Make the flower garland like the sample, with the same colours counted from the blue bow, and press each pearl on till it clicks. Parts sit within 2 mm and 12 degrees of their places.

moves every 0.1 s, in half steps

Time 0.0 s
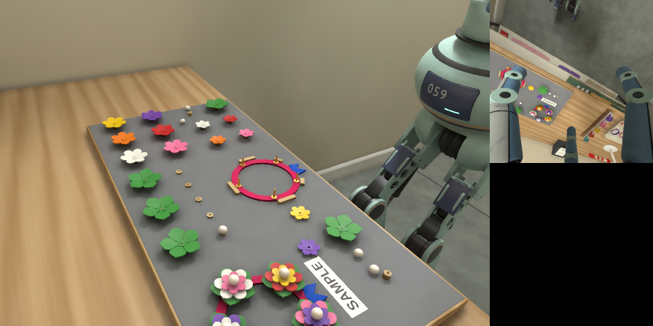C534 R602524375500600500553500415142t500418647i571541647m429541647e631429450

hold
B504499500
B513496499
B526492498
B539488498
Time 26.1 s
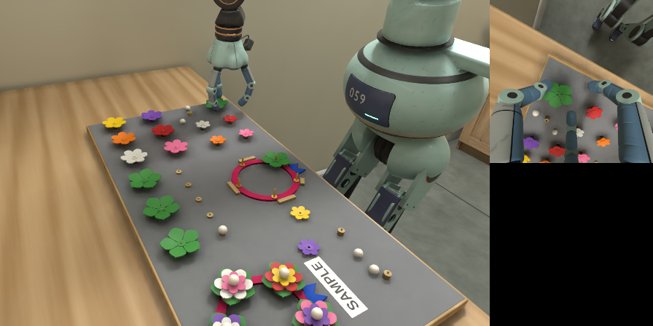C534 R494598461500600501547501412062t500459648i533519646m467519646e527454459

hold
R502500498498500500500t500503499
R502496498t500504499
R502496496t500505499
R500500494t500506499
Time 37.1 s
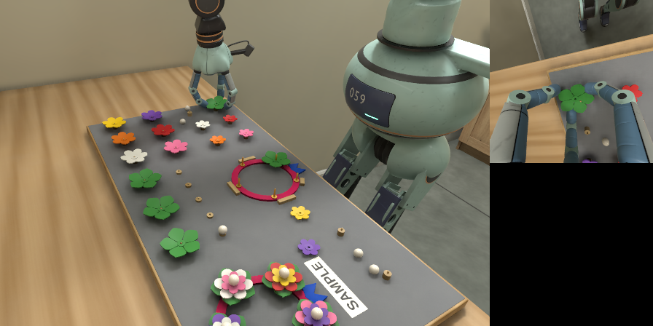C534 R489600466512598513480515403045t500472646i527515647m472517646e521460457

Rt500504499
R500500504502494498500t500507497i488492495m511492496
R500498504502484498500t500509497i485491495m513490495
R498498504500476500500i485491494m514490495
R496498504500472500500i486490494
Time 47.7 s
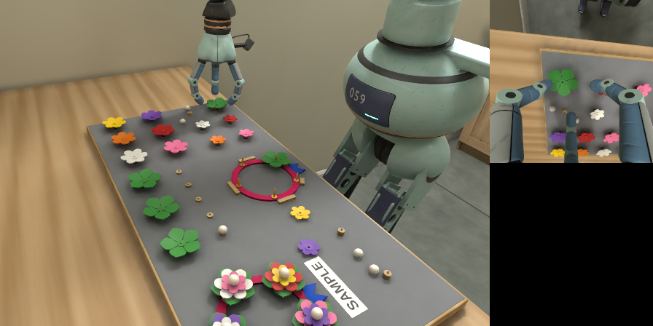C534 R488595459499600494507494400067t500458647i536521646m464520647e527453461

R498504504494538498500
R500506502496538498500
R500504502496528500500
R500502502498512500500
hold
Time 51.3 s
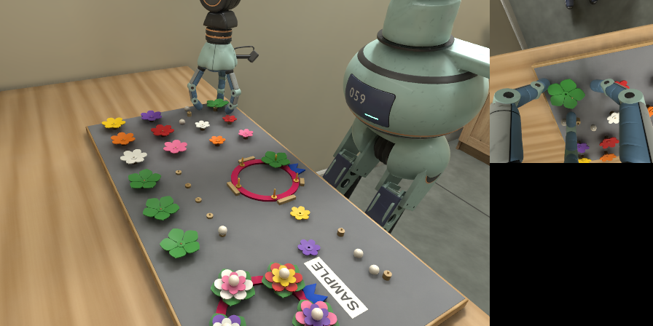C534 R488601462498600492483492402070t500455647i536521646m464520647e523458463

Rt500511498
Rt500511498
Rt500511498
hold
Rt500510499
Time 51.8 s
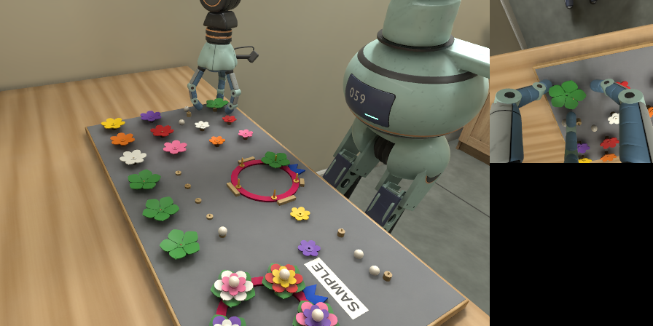C534 R488601462498600491483491402067t500458646i536521646m464520647e523458463

Rt500510499
hold
R500502496
R500506496
R500510498
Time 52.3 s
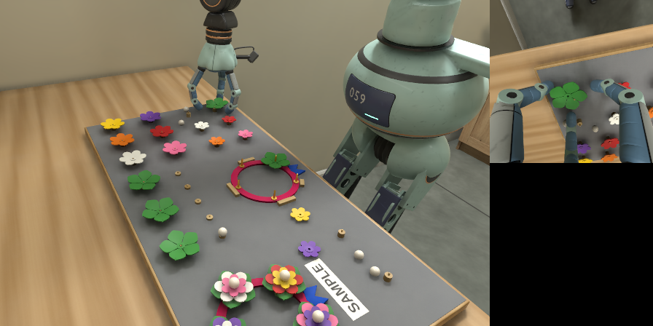C534 R488601462498600492483491402065t500461646i536521646m464520647e522458463

R500512498
R500514498
R500518498t500504500
R500518498t500502501
Rt500500502
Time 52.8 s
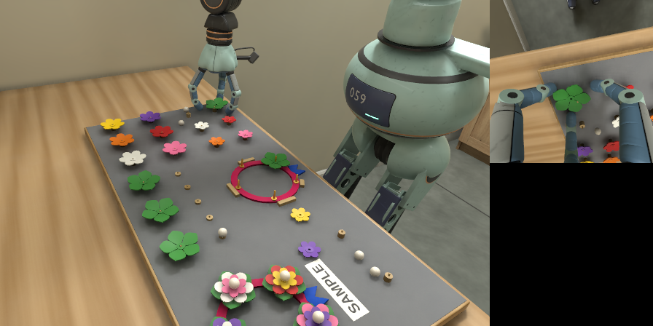C534 R488602463498600493483493402062t500466644i536521646m464520647e522459463

Rt500497502
Rt500496503
Rt500494503
Rt500493504
Rt500492504
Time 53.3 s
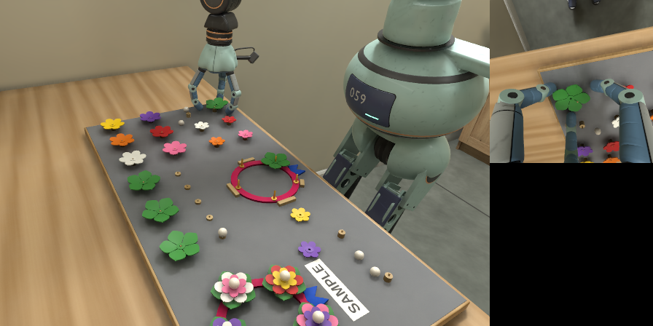C534 R488602463498600494483494402062t500465645i536521646m464520647e522459463

Rt500491504
Rt500489504
Rt500488504
Rt500487503
Rt500486503
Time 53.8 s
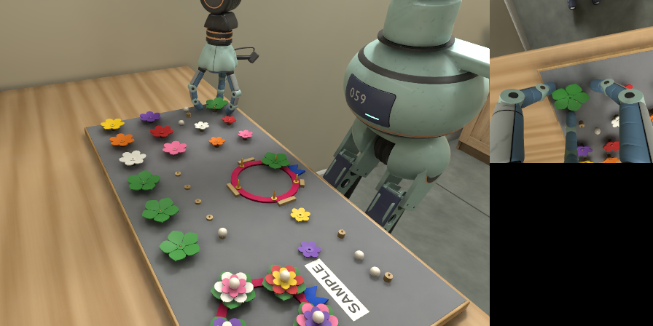C534 R488602463498600494483494402063t500464646i536521646m464520647e522458463

Rt500485503
Rt500485503
Rt500484503
Rt500483503
hold
Rt500482503
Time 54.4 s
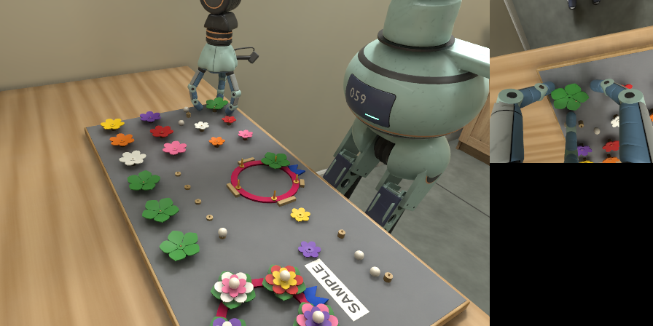C534 R488602463498600494483494402064t500463645i536521646m464520647e522458463

hold
hold
Rt500481503
hold
hold
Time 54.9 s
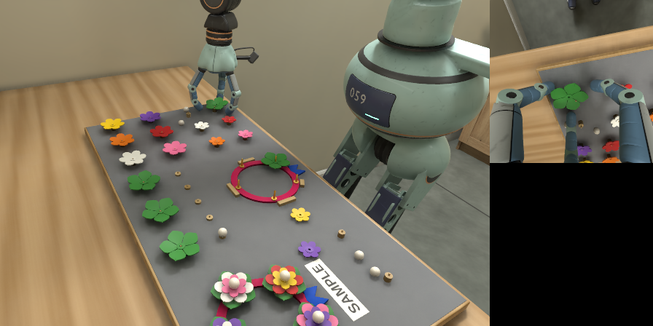C534 R488602463498600494483494402064t500463645i536521646m464520647e522458463

hold
R500518500t500480503
Rt500480504
hold
hold
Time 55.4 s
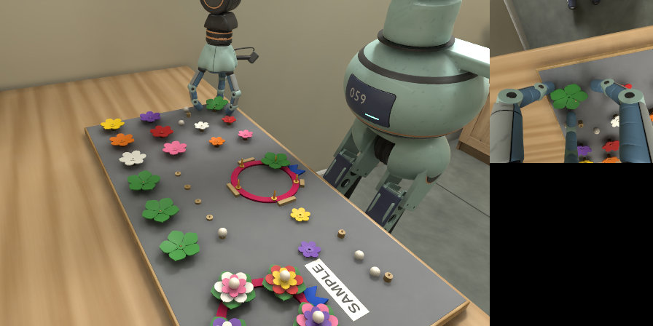C534 R488602462498600494483494402064t500462646i536521646m464520647e522458463

R500510500
R500500500t500479503
R500490504
R500482506
R500474506t500502499
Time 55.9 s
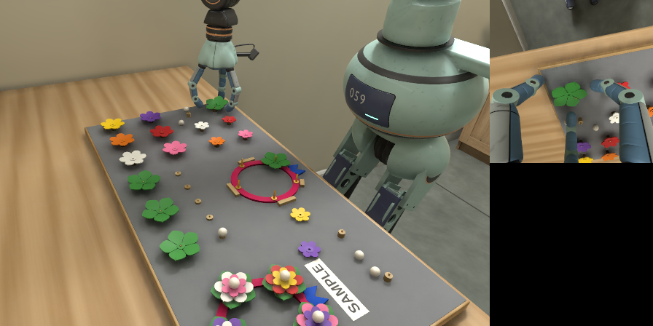C534 R488599463498600492483492402077t500443649i536521646m464520647e524457464

R500472504t500514498
R500482502t500515498
hold
Rt500505499
R500500500
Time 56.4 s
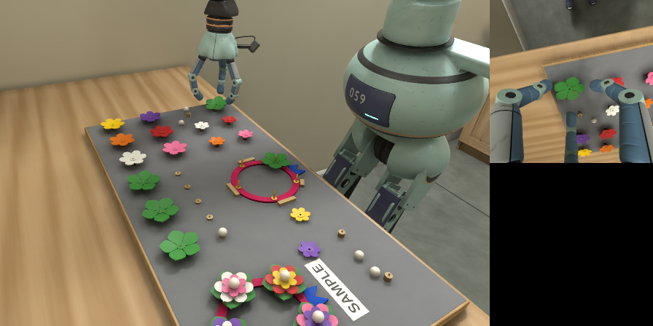C534 R488595463498600491483491402067t500458647i536521646m464520647e526454464

R500500498t500501500
R499498480
R495496464
R496500472
R499508490
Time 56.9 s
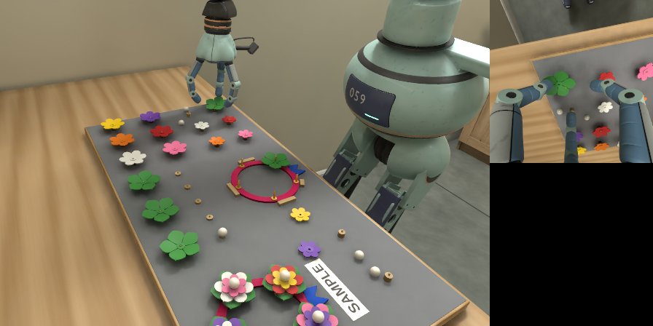C534 R488595458498600491483491402067t500459647i536521646m464520647e526453461

R500512502
R500512504
R502512504
R502514504
R502516504t500495501
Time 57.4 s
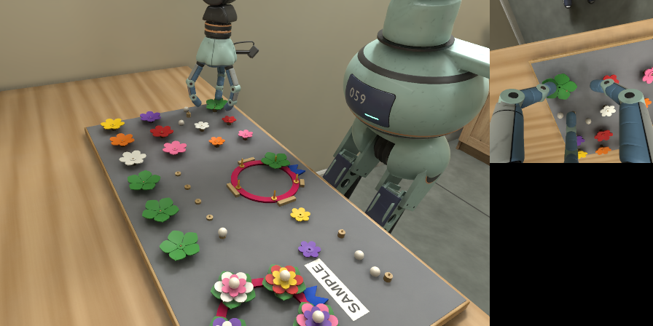C534 R488598459498600491483491402062t500466645i536521646m464520647e525455461

R500518504t500492502
R502518506t500489502
R502520506t500485503
R502524504t500482504
R502524504t500478506
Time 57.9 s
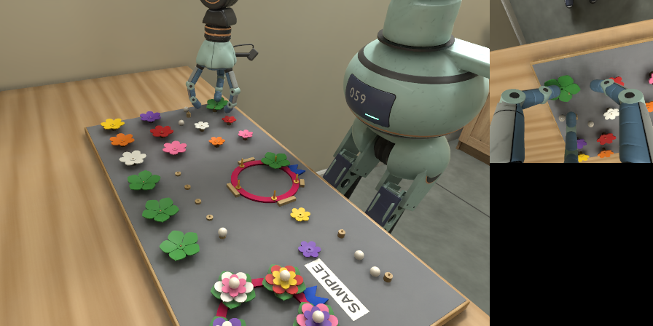C534 R488599460498600492483492402057t500473641i536521646m464520647e524457461

R504522504t500474507
Rt500470507
R504520502t500466507
Rt500477503
Rt500492501
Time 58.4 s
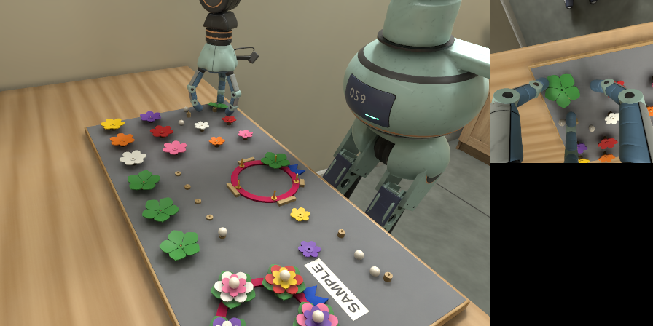C534 R488601460498600492483492402071t500452647i536521646m464520647e523458462

Rt500494501
Rt500496501
Rt500498501
Rt500499500
Rt500500501
Rt500501500
Rt500502500
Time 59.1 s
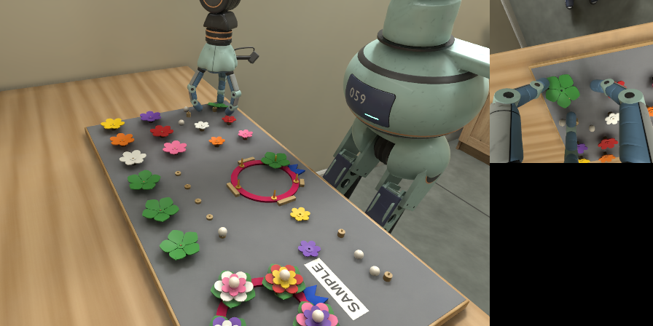C534 R488601460498600493483492402070t500453647i536521646m464520647e523458462

Rt500503500
Rt500504500
R498496498t500505500
R498486498t500506500
R498474498
R500470500
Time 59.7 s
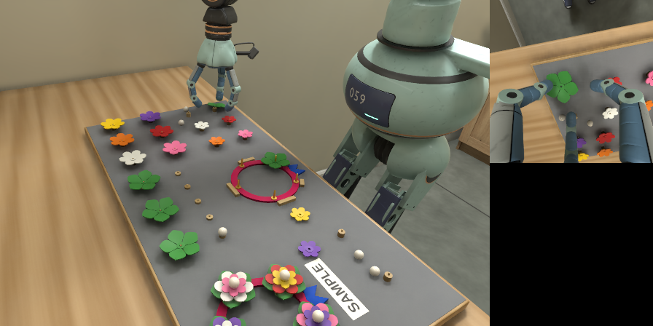C534 R488597460498600491483491402066t500459647i536521646m464520647e524456462

R500480500t500500499
hold
R500500500
hold
R502500502500498500500t500504500i496498500m504498500
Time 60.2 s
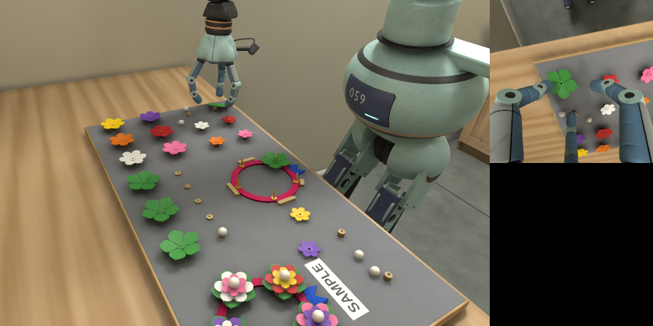C534 R488596460498600491483491402066t500459646i536520646m464520647e526454462

R503498508494488504500
R503496514488476507500t500504500i496498500m504498500
R503498516487472509500t500501500i499499500m501499500
R503500516487470509500t500509498i488493497m512493497
R503502516489470509500t500502500i498499500m502499500
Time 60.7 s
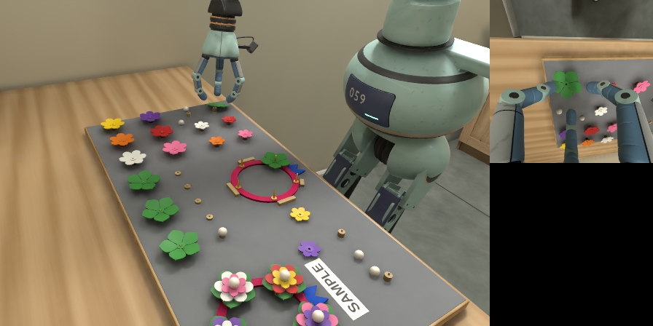C534 R489595463495598480506480402049t500467645i528516646m472516646e526454468

R503502516489470509500t500510498i487493496m513493496
R505504516487470509500t500498501i504502501m497502501
R505508516488472507500i504502501
R503514508492482505500
R500518498
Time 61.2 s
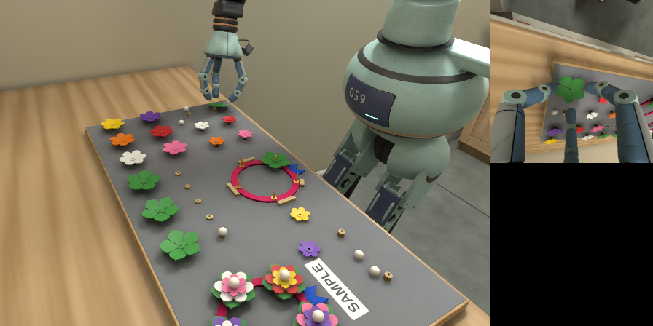C534 R490598466495595470528472408051t500466646i529517646m471516646e524456474

R500516494
R500510496
R498504498
R500502500
hold
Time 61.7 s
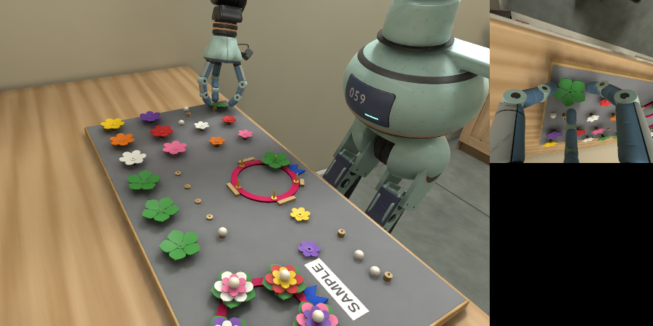C534 R490600465495595470528472408052t500466646i530517646m471517646e523458474

R500500500
Rt500504500i496498500m504498500
hold
R500502500t500504500
R500504498t500504500i496498500m504498500
Rt500504500i496498500m504498500
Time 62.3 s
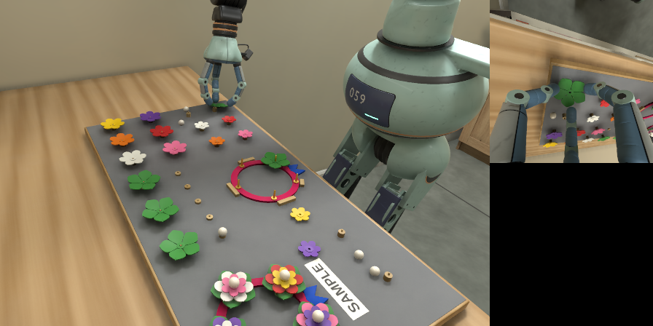C534 R490600465495595470528472408043t500471646i526515646m475515646e522458474

R500502500t500504500
Rt500504500i496498500m504498500
Rt500504500i499499500m499500500
Rt500499500i500499500m500499500
Rt500503499i496496498m504497498
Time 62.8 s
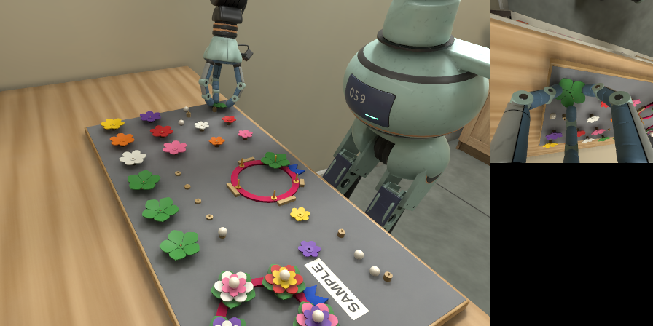C534 R490600465495595470528472408037t500475647i523515647m477514647e522459474

Rt500506497i491493496m509495496
R500500500502500500500t500506498m509495497
R500498498512504495500
R500496496524508492500
R502494494529514492500
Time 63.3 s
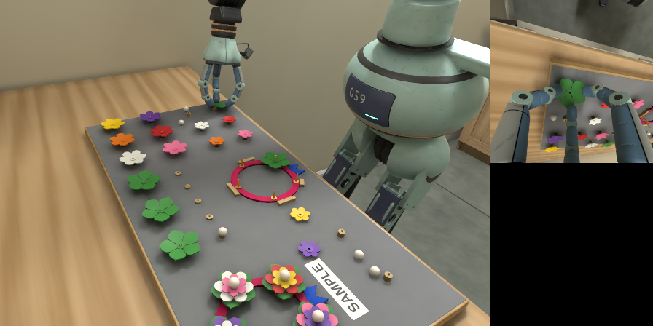C534 R490600465497598478525480405036t500475646i522515647m478514646e523457470

R504494494529520492500
R504496496525524490500
R504496498523528488500
R504496498519532491500
R504496500514530493500
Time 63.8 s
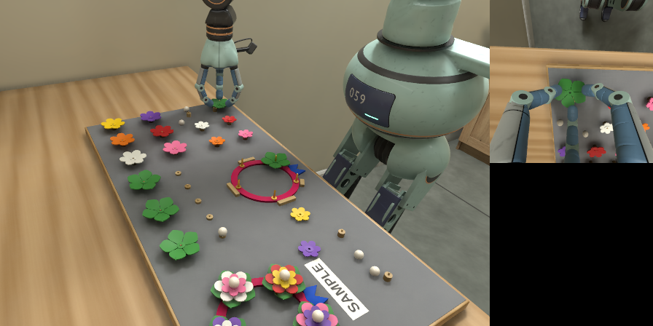C534 R490599464502600501502501400036t500475646i522514647m478515647e524456461

R502498502508520495500
hold
hold
hold
R496500504493492490500
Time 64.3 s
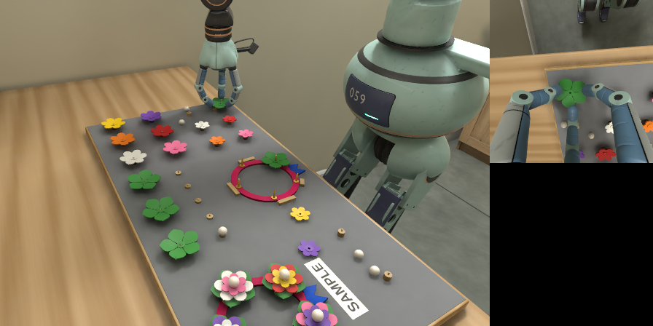C534 R491598464504600504494504400036t500475646i522514647m478515647e524456460

R494498506487482483500
R496498506496478496500
R502498502509476513500
R506498500514476525500
R504498502512476523500
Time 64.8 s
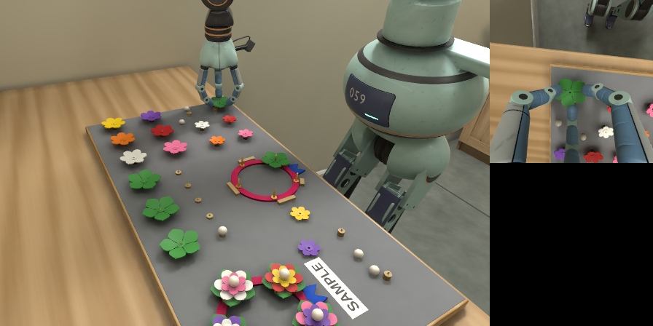C534 R490598464501600506513506401036t500475646i522514646m478514647e525455459

R498498502502478504500
R494498502495478486500
R494500502493486486500
R498500500
R500500500500500498500
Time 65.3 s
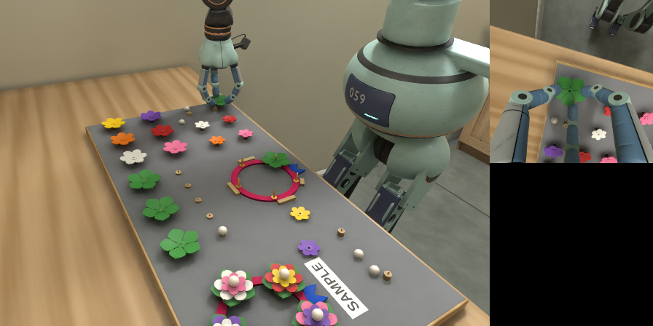C534 R490598465503600505528504404034t500473647i520514646m481514646e525456460

hold
hold
R500492500
R502484498
R503474488500504500500
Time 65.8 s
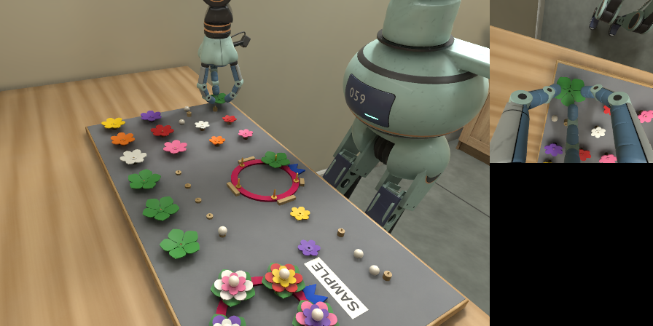C534 R490596465503600505527504404034t500473647i520514646m481514646e526455460

R504466472498510500500
R506464449498512502500
R511470429498514502500
R516482411498516500500
R517494403498516500500
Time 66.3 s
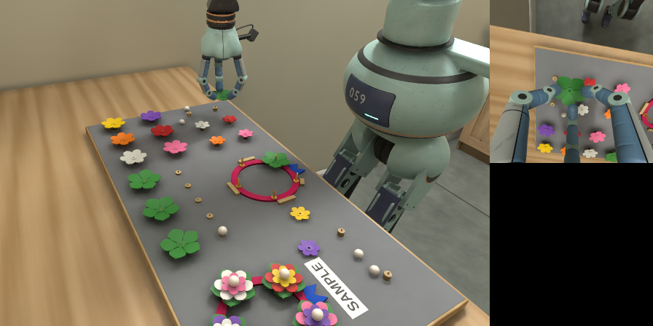C534 R492588449502600504516503401033t500473647i520514646m482513646e532449452

R515500401498514500500
R515500401498514500500
R517500399498516502500
R517500399496516502500
R517500401496514500500
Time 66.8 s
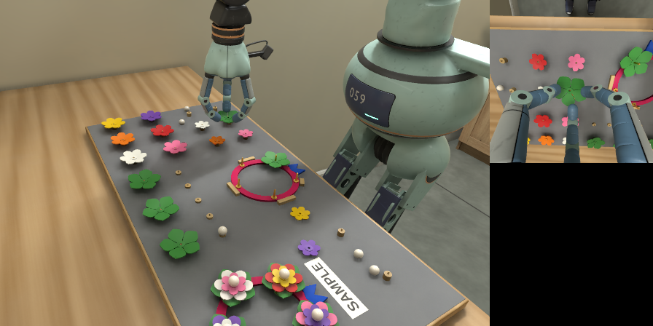C534 R496588422501600502502502400033t500473647i520514646m482513646e536450438

R515500403496514500500
R512500413496516502500
R511500427498516502500
R510500449498512500500
R506500468498510500500
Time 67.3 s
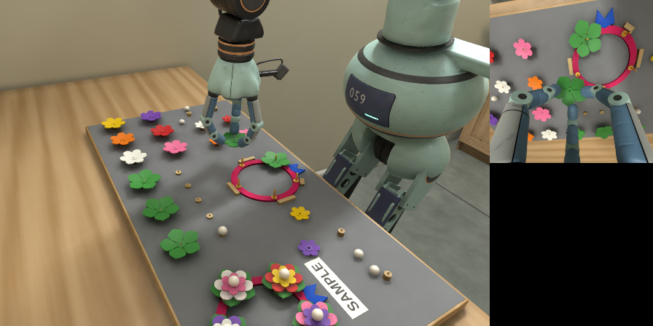C534 R500588401500600501488501401033t500473647i520514646m482513646e539453428

R501500486498506500500
R500500496498502500500
hold
hold
R512512501
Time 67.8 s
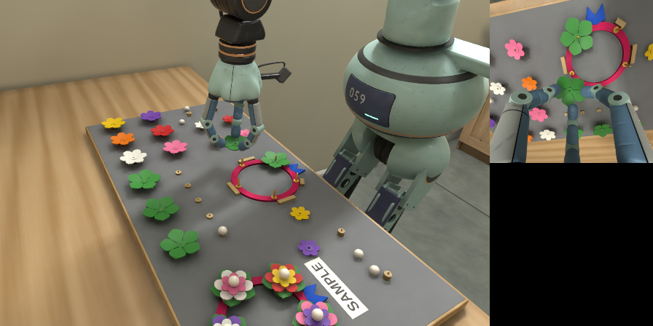C534 R500589399500600500485500401033t500473647i520514646m482513646e539453428

R522524502
R520528503
R510526501500502500500
R504522500
R500518500
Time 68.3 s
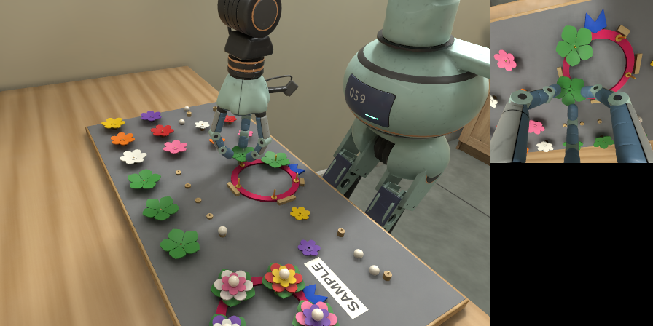C534 R504595399500600500485500401033t500473647i520514646m482513646e538456425

R500520500
R500524500
R498516500
hold
hold
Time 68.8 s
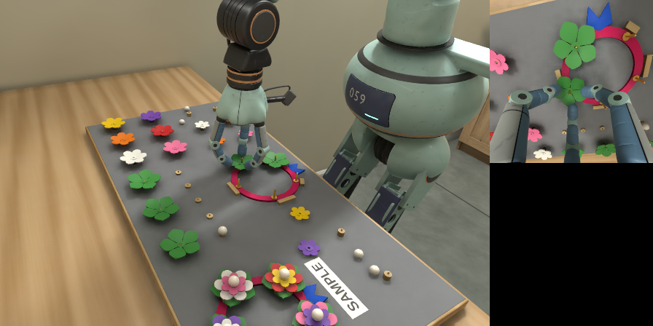C534 R504599399500600500485500401033t500473647i520514646m482513646e536459424

hold
Rt500506498i497496498m502496498
R500502500t500497499i505501500m493501500
Rt500487500i515506501m484507501
R500498500t500483500i518508501m481509501
R500492500
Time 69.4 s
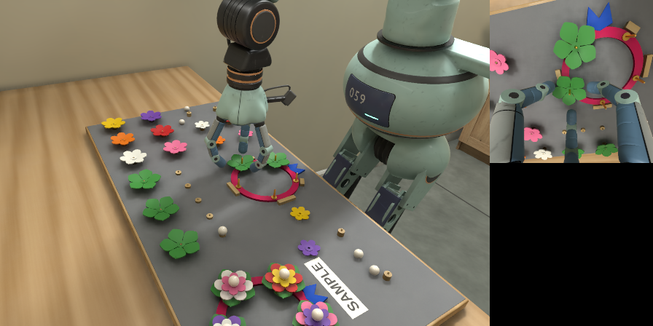C534 R504599399500600500485500401062t500460647i533519647m467520646e536459424

R500484500500498500500
R492472497500490500500
R479464491500480500500
R461470483500470500500
R446482476500466500500
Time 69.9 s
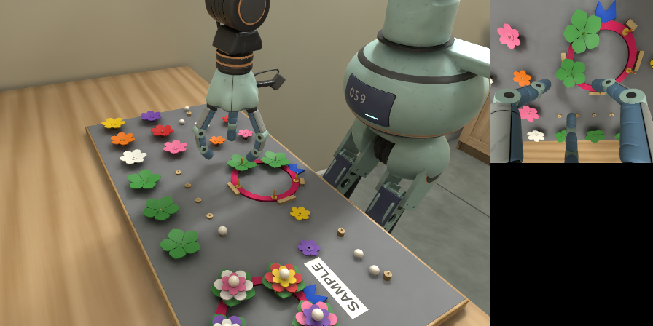C534 R498592397500600500502500400072t500456647i538522646m462522646e537456426

R436492473500464500500
R430496469500464500500
R426500469500466500500
R424500469500466502500
R426502469500464502500
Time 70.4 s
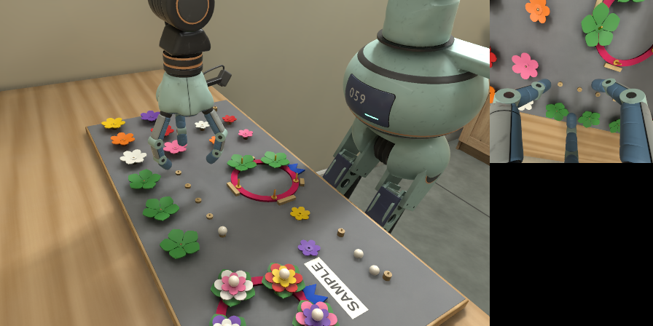C534 R478591388500600500535500406072t500456647i538522646m462522646e530466424

R428502469500464502500
R436508471500464502500
R446512476500466502500
R463514485500470500500
R475514490498474500500
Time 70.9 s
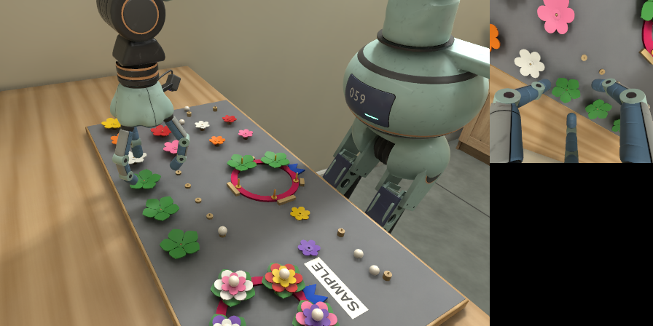C534 R464594382501600501562500422072t500456647i538522646m462522646e524480421

R488510495498486502500
hold
hold
R500498500500500500500
R500500500
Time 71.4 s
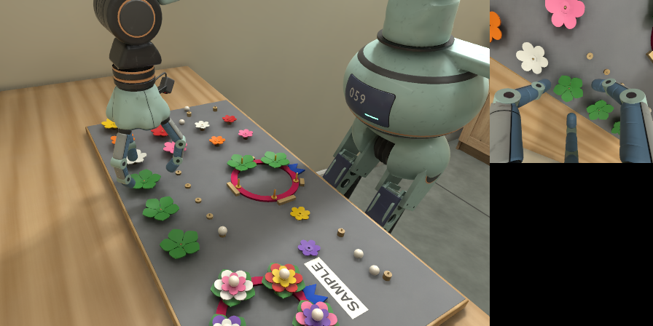C534 R463595382500600500565500424072t500456647i538522646m462522646e523482421

R500502500t500505500i496498500m504497500
R500510500
R498516500t500505500i496498500
R498518500t500505500i496498500m504498500
R498514500t500505500i496497500m504498500
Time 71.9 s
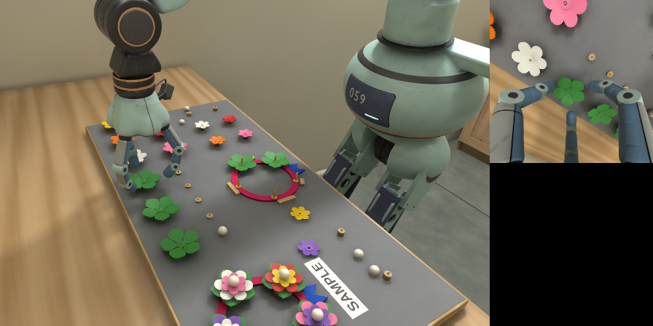C534 R463598382500600500565500424060t500463647i533519646m467519646e522484420

R498510500t500505500i496497500m504498500
Rt500505500i496497500m504498500
R500502500t500505500i496498500m504498500
Rt500505500i496498500m504498500
Rt500505500i496498500m504498500
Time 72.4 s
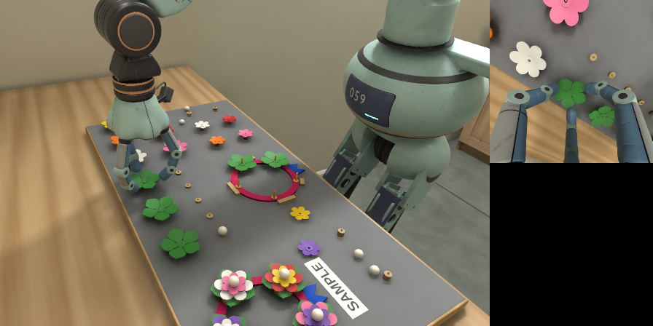C534 R462599382500600500565500424046t500470647i527516646m473516646e522485420

Rt500505500i496498500m504498500
Rt500505500i496498500m504498500
Rt500505500i496498500m504497500
Rt500505500i496498500m504497500
Rt500501500i499499500m500499500
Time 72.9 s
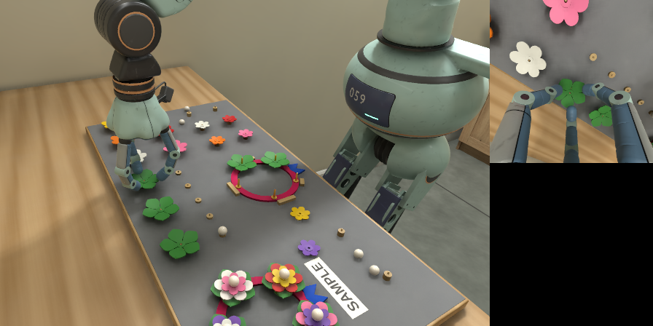C534 R462599382500600500565500424037t500476647i523514647m476514647e522485420

Rt500504498i496497498m504497498
R500494500
R502486500500498500500
R512474499500492500500
R528464498500486500500
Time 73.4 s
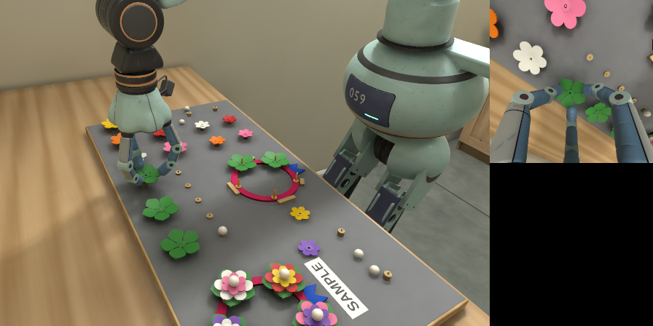C534 R464595382500600500568500427037t500475647i523514647m477514646e523482420

R550460494500482500500
R570462493500480500500
R584476492500478500500
R590492494502476500500
R594500491502476498500
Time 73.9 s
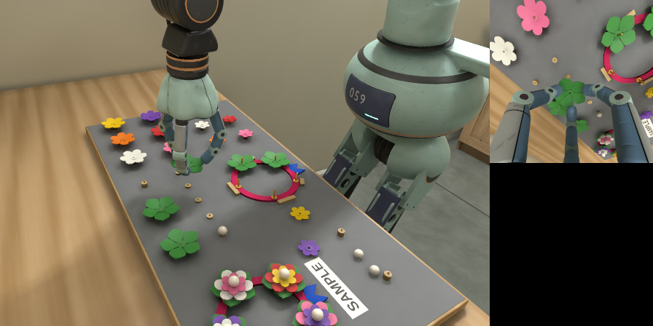C534 R485588380499600500582501442037t500475647i523514647m477514646e533466420

R594500491500478498500
R586500494500478498500
R570500495500478498500
R548500495500480500500
R530500498500482500500
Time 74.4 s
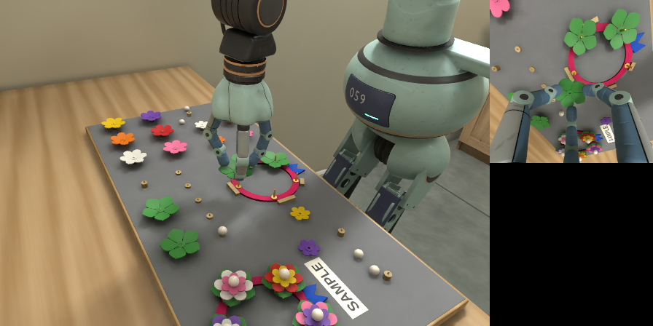C534 R504588378499600500592501460037t500475647i523514647m477514646e542458418

R514502499
R504500500
hold
hold
R499514516500496500500
R498526530
